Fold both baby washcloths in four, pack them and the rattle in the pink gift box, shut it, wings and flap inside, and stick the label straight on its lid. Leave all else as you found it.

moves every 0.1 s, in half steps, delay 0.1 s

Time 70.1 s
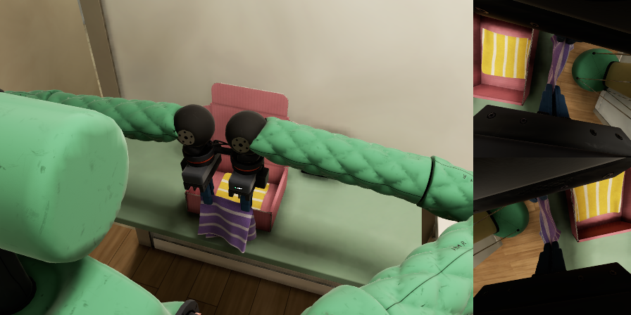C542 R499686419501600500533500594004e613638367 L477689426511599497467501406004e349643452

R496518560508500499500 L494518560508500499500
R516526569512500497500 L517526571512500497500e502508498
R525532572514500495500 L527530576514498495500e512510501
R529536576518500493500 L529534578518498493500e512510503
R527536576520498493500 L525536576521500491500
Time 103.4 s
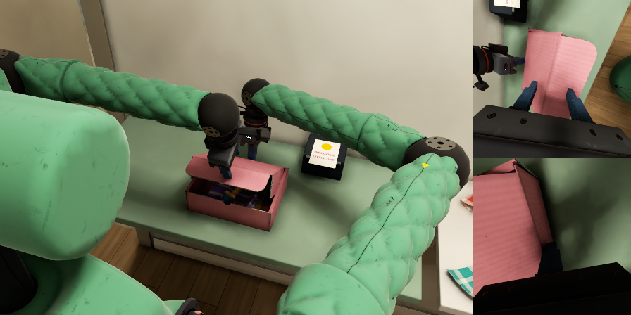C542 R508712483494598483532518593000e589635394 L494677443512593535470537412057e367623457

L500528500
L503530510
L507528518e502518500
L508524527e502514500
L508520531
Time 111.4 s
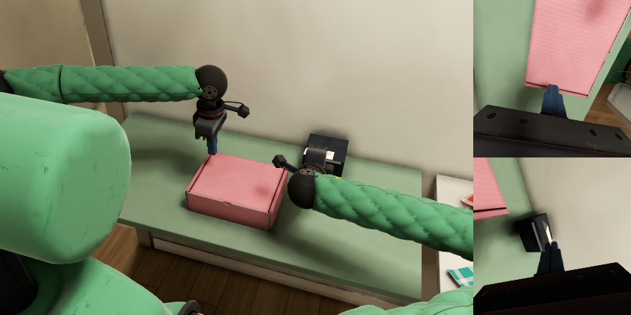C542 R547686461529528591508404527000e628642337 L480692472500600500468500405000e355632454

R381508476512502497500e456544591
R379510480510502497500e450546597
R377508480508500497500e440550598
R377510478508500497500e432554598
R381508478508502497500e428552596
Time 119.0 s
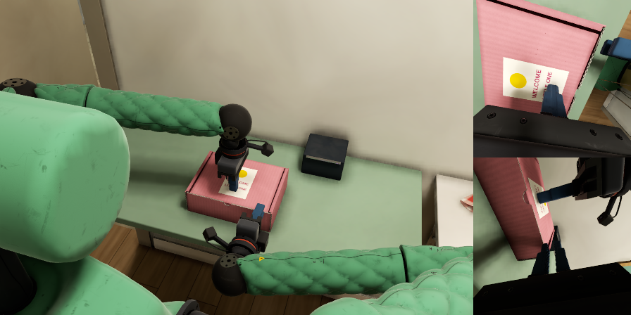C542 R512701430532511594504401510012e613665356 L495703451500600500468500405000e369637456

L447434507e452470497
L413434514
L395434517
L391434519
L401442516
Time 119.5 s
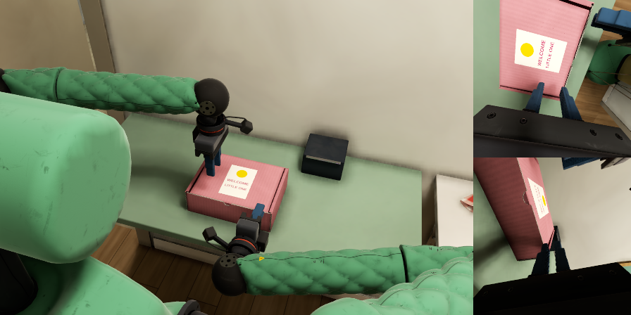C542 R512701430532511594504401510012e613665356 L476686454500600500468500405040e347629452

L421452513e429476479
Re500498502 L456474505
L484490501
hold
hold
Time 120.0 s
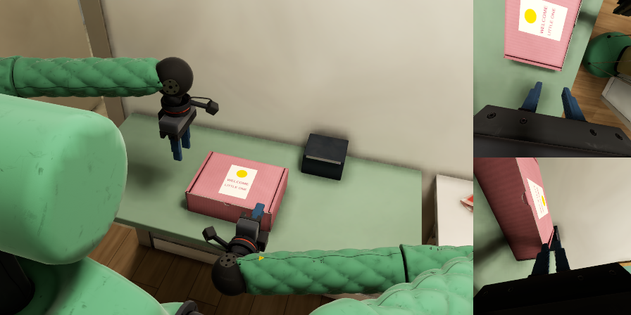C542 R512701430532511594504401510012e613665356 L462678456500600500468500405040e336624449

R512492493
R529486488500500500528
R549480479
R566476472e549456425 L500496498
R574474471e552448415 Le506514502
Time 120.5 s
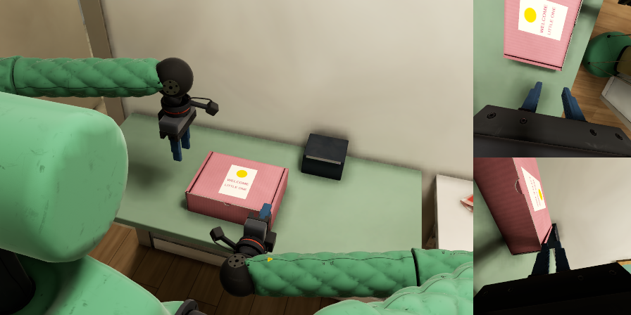C542 R520698427532511594504401510012e621659344 L462678456500600500468500405040e336624449

R574474473e546450413
R555482480
R537486486
R516490493
hold
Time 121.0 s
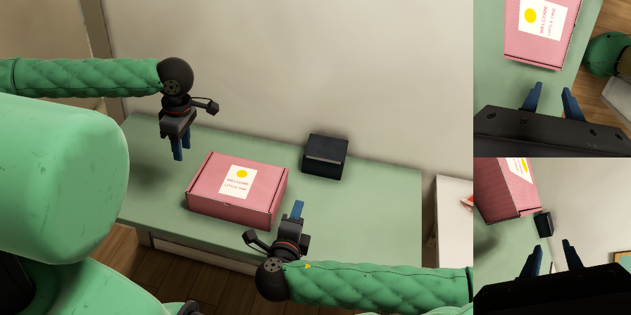C542 R535694422532511594504401510040e630650327 L462678456500600500468500405040e336625449

hold
R498498498
hold
hold
hold
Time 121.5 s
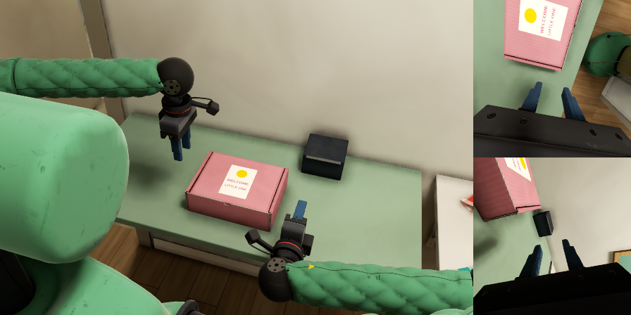C542 R536694422532511594504401510040e630650327 L462678456500600500468500405040e336625449

hold
hold
hold
hold
hold
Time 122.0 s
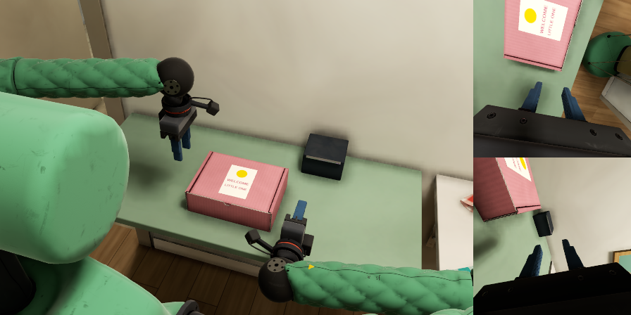C542 R536694422532511594504401510040e630650327 L462678456500600500468500405040e336625449

hold
hold
hold
hold
hold
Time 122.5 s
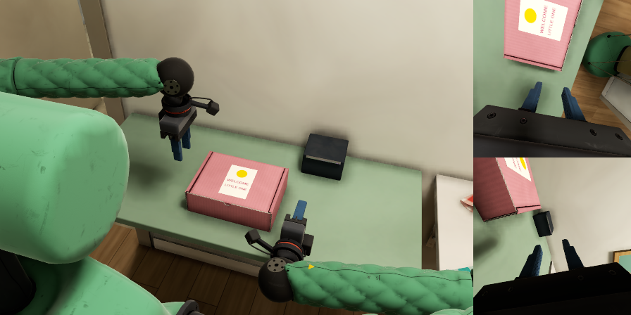C542 R536694422532511594504401510040e630650327 L462678456500600500468500405040e336625449

done
